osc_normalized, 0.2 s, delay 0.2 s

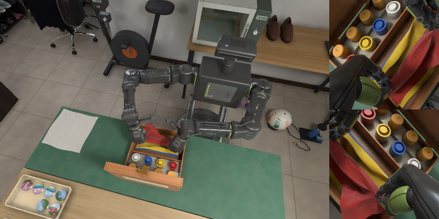R 426 -370 837, -45 0 -89, 84 33 -42, 0, tips 15 38 123, 21 49 125, 3 45 124, -12 47 122, -27 49 109. L 424 -193 839, -45 0 -89, -84 36 42, 0, tips 18 -38 122, 21 -50 125, 7 -46 125, -13 -47 121, -28 -49 109. Base. Camera 862 -153 1864, -53 -12 -84, -24 97 1

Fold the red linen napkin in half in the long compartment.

[0.043, -0.002, -0.026, -0.007, -0.073, 0.031, 1.00, 0.000, 0.000, 0.000, 0.000, 0.000, 0.000, 0.000, 0.000, 0.000, 0.000, 0.000, 0.000, 0.000, 0.000, 0.000, 0.040, -0.001, -0.019, -0.001, -0.098, 0.037, 1.00, 0.000, 0.000, 0.000, 0.000, 0.000, 0.000, 0.000, 0.000, 0.000, 0.000, 0.000, 0.000, 0.000, 0.000, 0.000, 0.000, 0.000, 0.000]
